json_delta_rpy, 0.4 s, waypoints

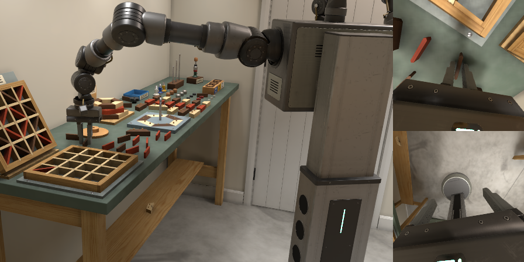R 367 -121 303, 0 0 -100, 0 -100 0, 110. L 217 786 22, 0 0 -100, 17 98 0, 18. Base. Camera -1171 665 505, 93 -18 -30, -18 -98 5

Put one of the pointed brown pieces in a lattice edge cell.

{"right": {"position": {"x": 0.0, "y": 0.1, "z": 0.0}}, "left": {"position": {"x": 0.1, "y": 0.2, "z": 0.2}, "grip": 0.00}}
